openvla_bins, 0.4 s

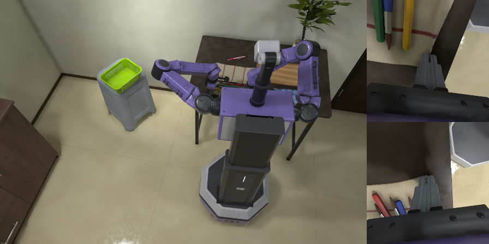R 414 -151 1776, 5 53 85, -21 84 -50, 2. L 182 -191 1813, 4 53 85, -21 84 -51, 2. Base. Camera 2186, -4 -54 -84

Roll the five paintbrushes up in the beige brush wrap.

133 88 116 116 125 130 0 133 88 116 116 126 130 0 128 128 128
